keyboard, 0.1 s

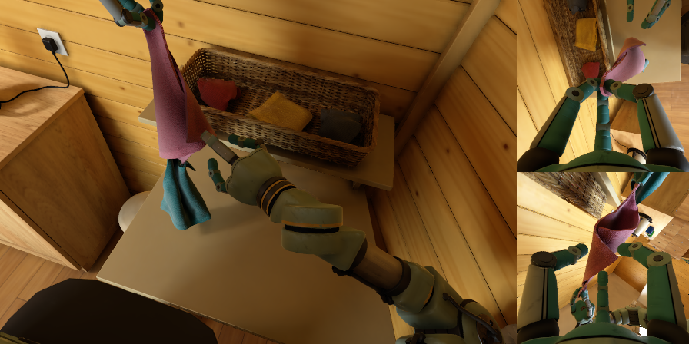R -42 414 375, -59 23 77, -79 0 -61, 50, tips 0 -33 146, 29 16 147, -28 16 147. L -148 226 462, 44 87 25, 1 27 -96, 0, tips 0 10 145, 6 -1 149, -3 -1 148. Base. Camera 874, 6 79 61, 100 -7 0

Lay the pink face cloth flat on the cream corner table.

R> w1 e1 L> a1 k2 q3 z56
